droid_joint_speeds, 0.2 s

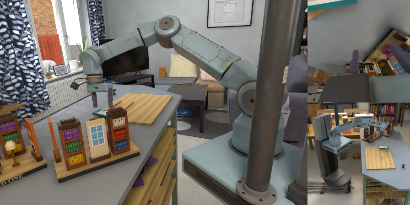R joints -10 58 49 71 -55 84 88, 556 361 116, -18 9 -98, -83 -55 10, 67. Torso joints 563. Camera -281 599 393, 80 -50 -32, -54 -84 -4

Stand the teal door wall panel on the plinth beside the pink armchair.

[-0.06, 0.02, -0.21, -0.17, 0.05, 0.14, 0.46, 0.07, -0.002]
